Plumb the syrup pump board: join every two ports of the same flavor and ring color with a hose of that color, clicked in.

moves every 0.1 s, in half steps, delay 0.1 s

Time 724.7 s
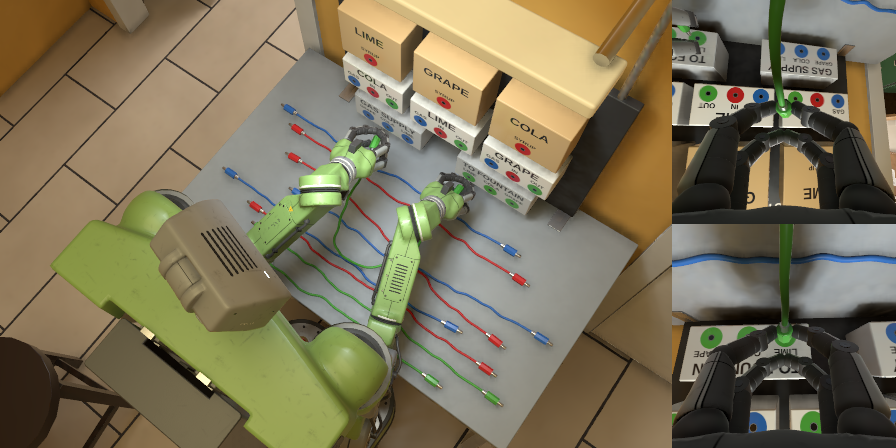C568 R537869415545566560420500560011t518487646i518515646m482505643r482495643e485850308 L489827425540556573412500548012t519513646i518486646m482495643r482505643e405836353

R509504510
R507502509499500502500
R505498509
R507500509t500520491i499468483r500521488
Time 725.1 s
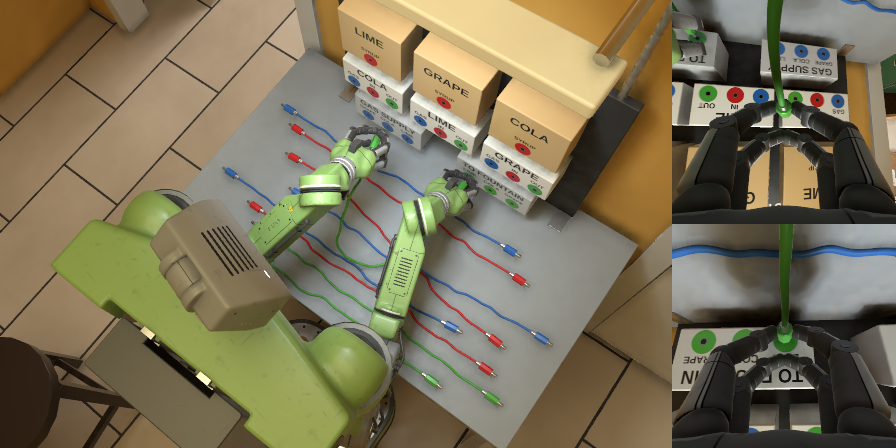C568 R539870417544567560420500560011t518487646i518515646m482505643r482495643e486849311 L489827425540556573412500548012t519513646i518486646m482495643r482505643e405836353

R507498509503500499500
R507496509507500494500
R507496509508500492500t501524487i499464478m500474483r500526483
Rt501528484i499460474m500470479r500530479
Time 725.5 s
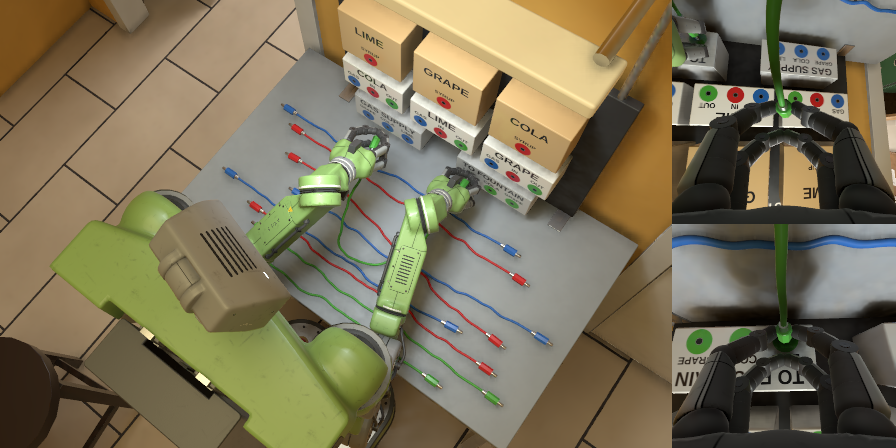C568 R540871418545566561420500560011t518487646i518514646m482505643r482495643e486850311 L488827425540556573413500548012t519513646i518486646m482495643r482505643e405836353

R507494509503500499500t500531481i499456469m500466475r500534475
Rt500534478i499453464m500463470r500537470
Rt500537475i499449458m500459465r500541465
R506494507505500498500t500538472i500448454m500457461r500543461
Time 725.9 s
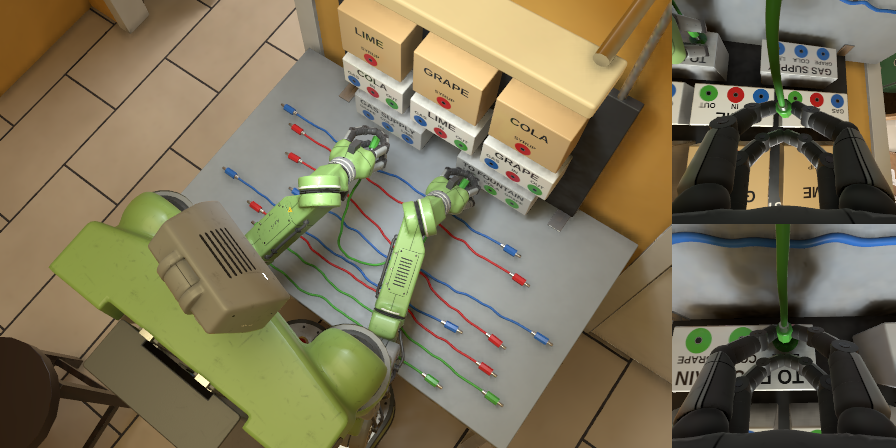C568 R540871418546564562420500560010t519488646i518514646m482504643r482495643e486850310 L488827425540555573413500548012t519513646i518486646m482495643r482505643e405836353

R508494508512500492500t500539472i500447453
R506492507516500487500m500457461
R506488507522500483500t500539471i500446451m500456459r500544459
R505490504525500482500m500456458r500544458
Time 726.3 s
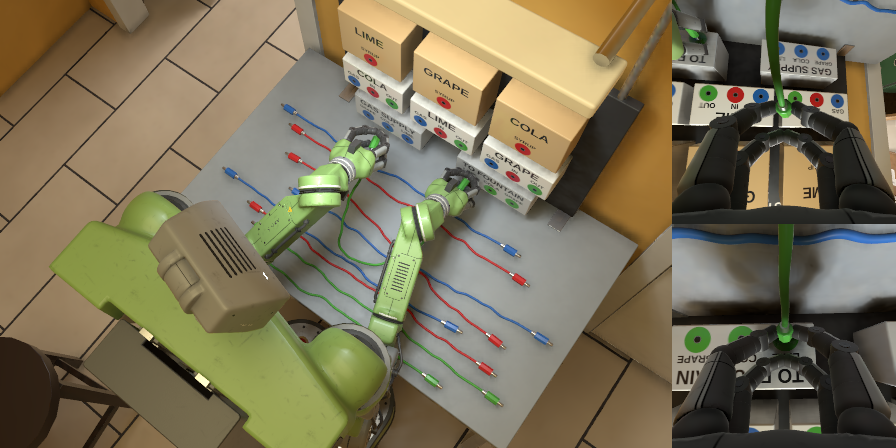C568 R540871419549556566420500559010t519488645i518515646m482504642r482496642e484853306 L488827425540556573412500548012t519513646i518486646m482495643r482505643e405836353

R502490501527500481500
R499490497528502479500i500446450
R497492497528502479500t499539471i500445449m500456457r500544457
R497496497522500483500
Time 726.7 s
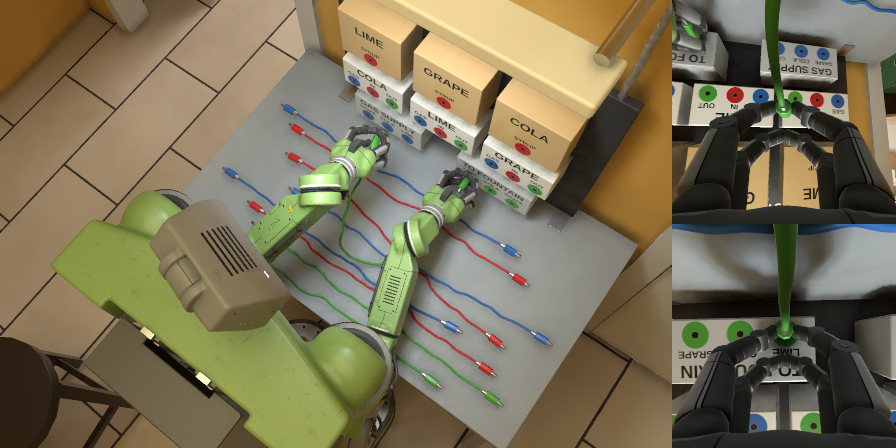C568 R541870419556536575420500560010t519489645i518515646m482504642r482496642e481857299 L489827425540556573412500548012t519513646i518486646m482495643r482505643e405836353

R500496500t499540470i500445448m500455456r500545456
R503494503
hold
hold
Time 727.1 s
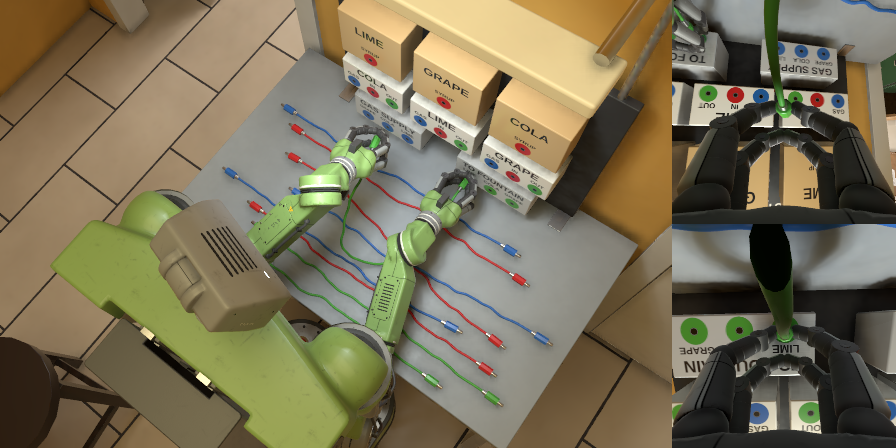C568 R540870419557529577420500560010t518489645i518514645m482504642r482496642e481858297 L489827425540556573413500548012t519513646i518486646m482495643r482505643e405836353

R509490510
R516488520
R519488523
R519486523503498497500t500541468i500445449m500455455r500545455
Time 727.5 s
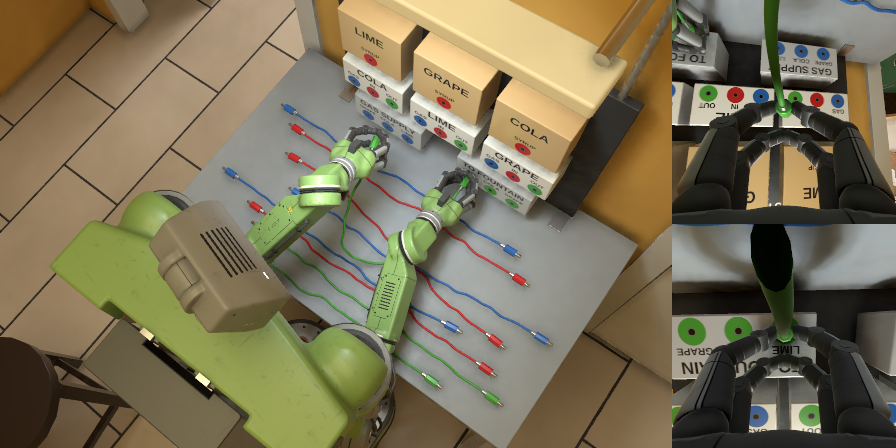C568 R541870420557529577420500560010t519489645i518515645m482504642r482496642e481858299 L488827425540556573412500548012t519513646i518486646m482495643r482505643e405836353

R519486523
R517486522
R511488515504502500500
R507490509
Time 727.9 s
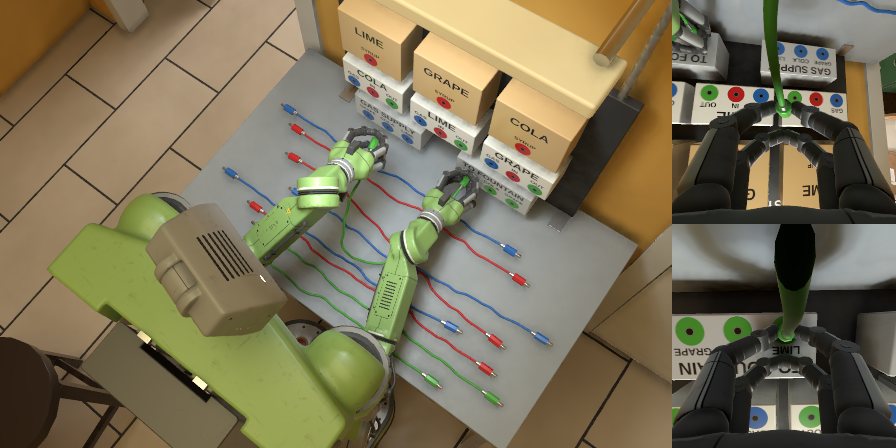C568 R541870420557529577419501559010t519490644i518515645m482504642r482496642e482858299 L488827424540555573413500548012t519513646i518486646m482495643r482505643e405836353

R507490509 Li501530485
Li501530485
Li501530485
Li501530485
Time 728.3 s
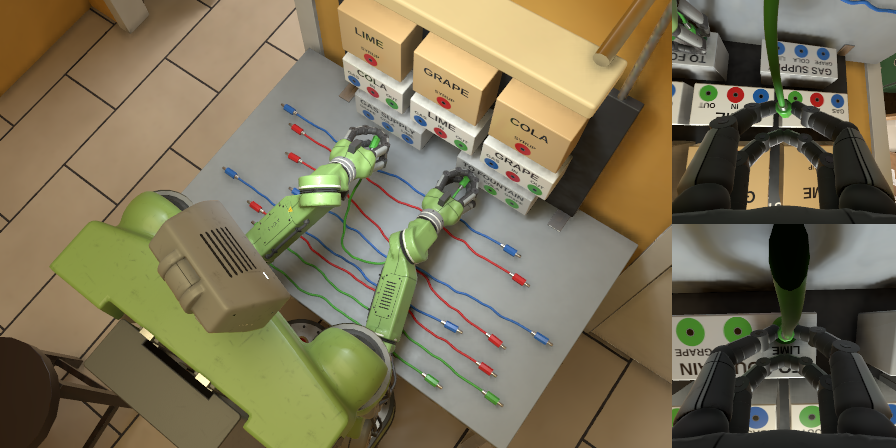C568 R541870420557529577420500559010t519490644i518515645m482504642r482496642e481858299 L488827425540555573412500548012t519513646i518486646m482495643r482505643e405836353

R507492509 Li501530485
R501496503 Li501530484
R497498497 Li501530484
R494500493 Li501530485
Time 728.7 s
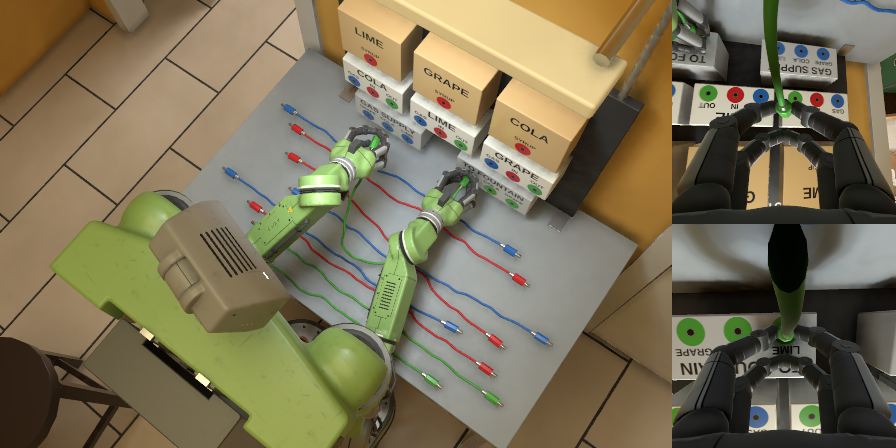C568 R541870420557528577420500560010t519489644i518515645m482504642r482496642e481858298 L489827425540556573412500548012t519513646i518486646m482495643r482505643e405836353

R492500492t499538471i500446452m500456459r500543459 Li501530485
Rt499534477i500450462m500461468r500539468 Li501530485
Rt500535475i500449459m500460465r500540465 Li501530485
Rt500539471i500446452m500456459r500544459 Li501530485
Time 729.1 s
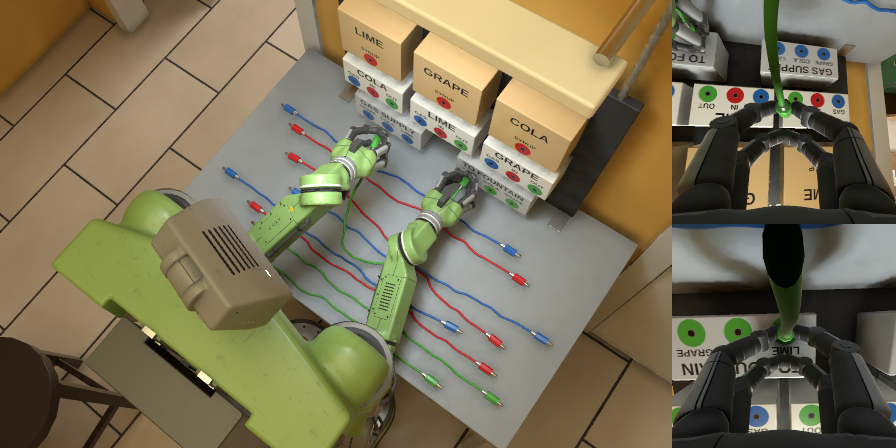C568 R541870419557527577420500560010t519489645i518515646m482504642r482496642e481858298 L489828425540556573412500548012t519513646i518486646m482495643r482505643e405836353

Rt500540468i500444448m500455455r500545455 Li501530485
Rt500533478i500452465m500462469r500538469 L500498496i501530485
R497498497t500512494i500480492m500485492r500515492 L514500488i501530485e514504504
R500496500t500499500i500500501m500500501r500500501e500502500 L533502479500502500500i501530485e530512510
Rt500499500i500501500m500501500r500499500e502498505 L551506471500504500500i501530485
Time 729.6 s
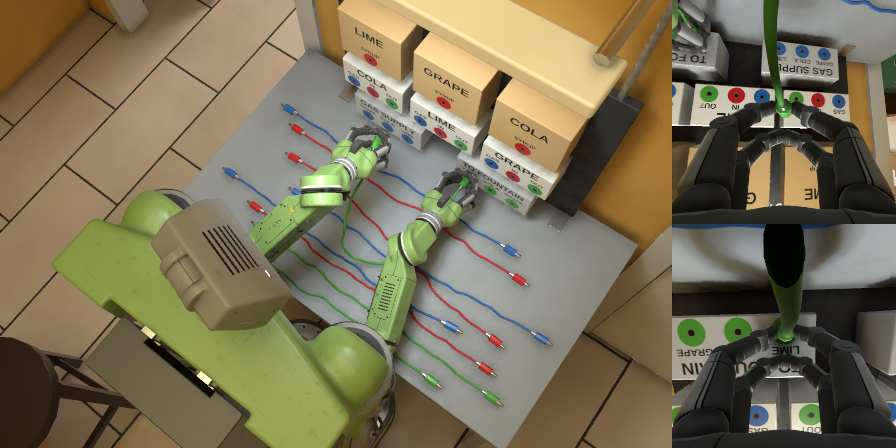C568 R541870419557527577420500560011t519489645i518515646m482505643r482495643e481859298 L490828425540556573412500548012t519513646i518486646m482495643r482505643e406836353

R499494497t500499500i500501500m500501500r500499500 L564508466500508500500i501530485
R491482485t500499499i500501499m500501499r500499499 L575508460500510500500i501530485
R478468469500502500500t500495500i500505499m500507500r500493500 L580510458500510500500i502530485
R465460444494504504500t500493501i500506500m500511502r500489502 L578510463500510500500t500475486i501533482m500525484r500475484
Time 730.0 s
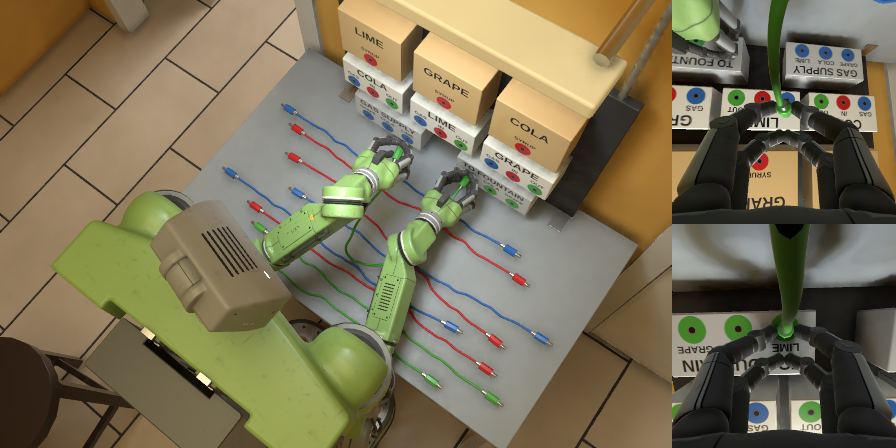C568 R540868418557528577420500560016t519486645i518518646m482508643r482492643e480858295 L506830417544556571415500553012t519513646i518486646m482495643r482505643e417836355

R464456426488506508500i500503500m500511502r500489502 L572510474498510499500t500470482i501539476m500530479r500470479
R491464407481510514500m500508502r500492502 L564510488498510499500t500467479i501544470m500535473r500465473
R524474400476514520500m500505501r500495501 L554508501501508498500t500464474i501548463m500539467r500461467
R549482403476518522500t500499500m500503501r500497501 L542508513501506498500t500461471i501552457m500542461r500458461
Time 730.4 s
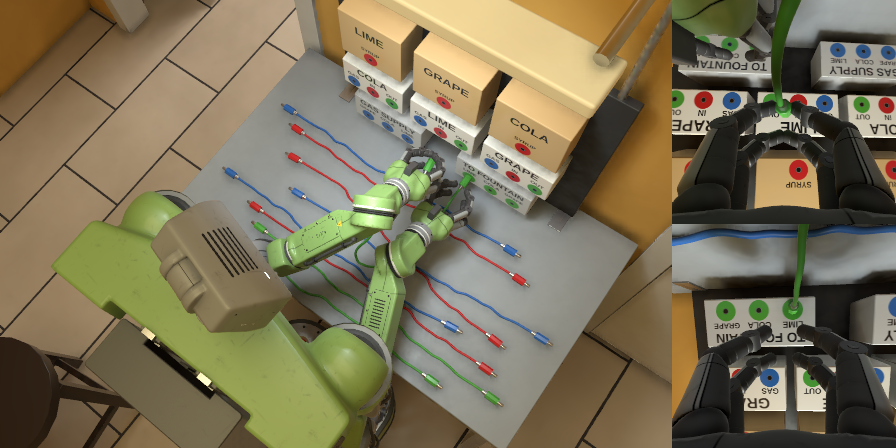C568 R535861403559537572423500563027t519480646i518522646m482518645r482482645e477855286 L519832412548556568418500558011t519513646i518486646m482495643r482505643e424835356

R558488414479520519500m500502501r500498501 L531508519t500458467i501554450m500545455r500455455
R556494428486522514500 L519506517i501555450
R549498440492520508500 L508502512t500460470i501553454m500544459r500457459
R536498454497504503500 L502500505t500465476i501549463m500539467r500462468
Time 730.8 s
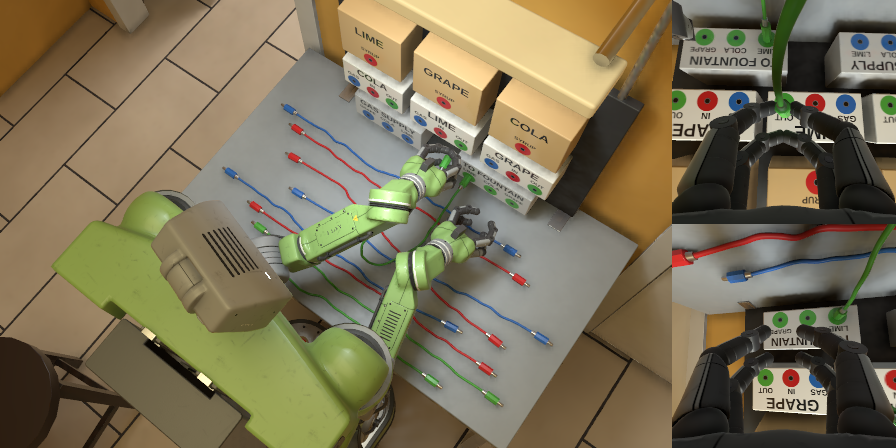C568 R548859384562555556433500574027t519479646i518522646m482521647r482479647e475850284 L527834416550556566420500560010t519512645i518485646m482495643r482504642e430834358

R527496466498488499500 Lt500470481i501543471m500534475r500467475e512512503
R519496475501488498500e491496496 Lt500475487i502537479m500527483r500474483e507514503
R511498483500494500500t500499501 L498498499t500479489i502531484m500522487r500479487
R506500492 Li502531484
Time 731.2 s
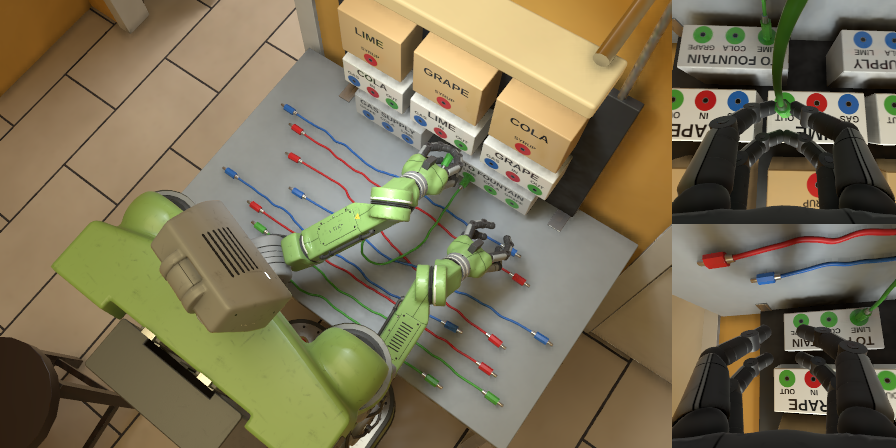C568 R553859377559556558430500571027t519479646i518522646m482522647r482478647e472850283 L528834416550556566420500560011t519512645i518485646m482495643r482504643e431835358

Li502531484
Li502531484
Li502531484
Li502531484
Li502531484
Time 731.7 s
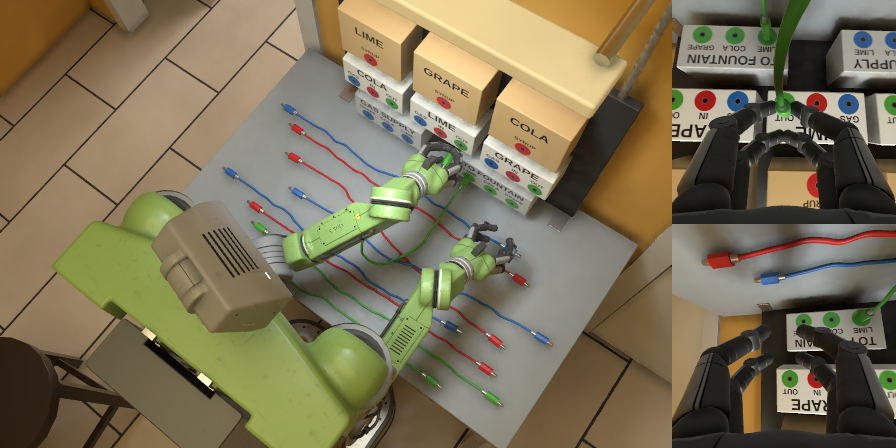C568 R554859376558556559429500571028t519478647i518522646m482522647r482478647e472850283 L528834417550556566420500560011t519513645i518485646m482495643r482505643e431836358

R498498499 Li502531484
Li502531484
Li502531484
Li502531484
L499502502500502500500i502531484
L502512510497506501500i502531484
L506518516497508501500i502531484
L508520516497510501500i502531484
